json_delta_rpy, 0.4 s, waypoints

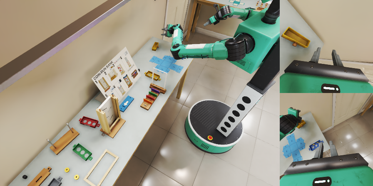R 529 -153 1090, 62 0 -78, 0 -100 0, 22. L 849 56 941, 85 3 -52, 45 -55 70, 40. Base. Camera -241 1223 1936, 49 -39 -78, -63 -78 -1

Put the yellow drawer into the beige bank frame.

{"right": {"position": {"x": 0.1, "y": -0.1, "z": -0.1}}, "left": {"position": {"x": -19.9, "y": 33.6, "z": -66.8}, "rotation": {"roll": 26.5, "pitch": 21.1, "yaw": -1.5}}}
